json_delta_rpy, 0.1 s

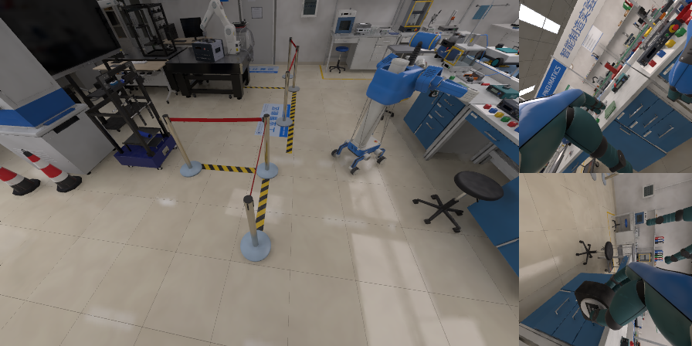R 477 -169 969, 56 -26 -79, 43 90 0, 26, tips 17 22 125, 20 63 125, 4 63 126. L 499 0 1085, 45 0 -89, -83 38 -42, 96, tips 15 12 123, 21 -106 124, 4 -106 125. Base. Camera -2039 -1191 1891, 24 62 -75, 92 -40 -4

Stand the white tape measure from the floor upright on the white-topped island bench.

{"right": {"grip": 0.11}, "base": {"forward": 4.5, "left": 1.4, "turn_left": -0.2}}
